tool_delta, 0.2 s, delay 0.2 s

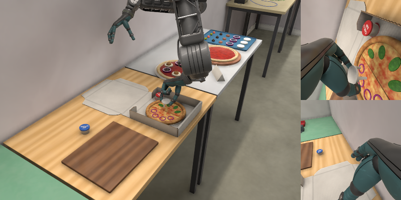R -146 536 1383, 19 82 -54, -93 -2 -36, 96, tips 15 -12 123, 21 106 124, 4 106 125, -13 107 122. L 77 735 1100, -38 82 -42, 76 2 -65, 25, tips 15 -18 124, 15 -73 126, 7 -44 67, -10 -42 60. Base. Camera 811, 0 55 83, 100 0 0

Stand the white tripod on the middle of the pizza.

R500500500 L521499528499501501485t500494499i501506499m500500500r500500500 B500500500
